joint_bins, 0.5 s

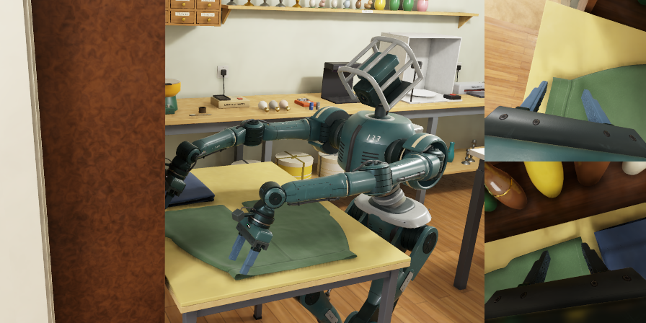R joints 91 19 -98 33 -97 60 -149, 745 -278 843, 48 -10 -87, -22 -98 -1, 61. L joints 94 13 -107 38 -79 60 -166, 718 151 838, 39 -11 -91, -21 -98 3, 67. Torso joints 266. Base. Camera 1481 1174 1554, -56 -76 -32, -81 58 5

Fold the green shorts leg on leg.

123 113 134 95 138 133 105 141 123 123 129 117 129 129 123 154 128 128 128 128
